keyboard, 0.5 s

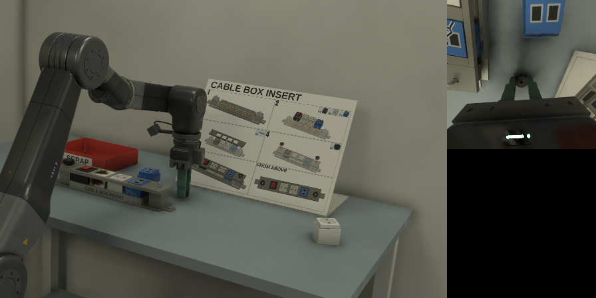R -62 486 1470, 1 100 0, 22 0 98, 24. Base. Camera 1352, 2 24 97, 100 -8 0

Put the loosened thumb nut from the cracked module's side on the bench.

> z18
